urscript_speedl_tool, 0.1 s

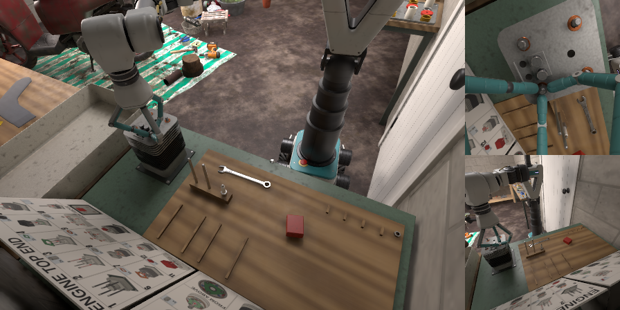R -253 514 475, 0 100 0, 99 0 17, 13, tips 0 -13 165, 12 7 167, -10 5 167. Base. Camera 662, -6 78 62, 100 7 0

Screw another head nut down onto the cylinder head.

speedl(in_tool([0.005, 0.003, 0.001, -0.01, 0.00, -1.27]), a=5)
rq_move(235)
set_thumb([0.000, 0.000, 0.000])
set_index([0.000, 0.000, 0.000])
set_middle([0.000, 0.000, 0.000])
set_base([0.000, 0.000, 0.00])
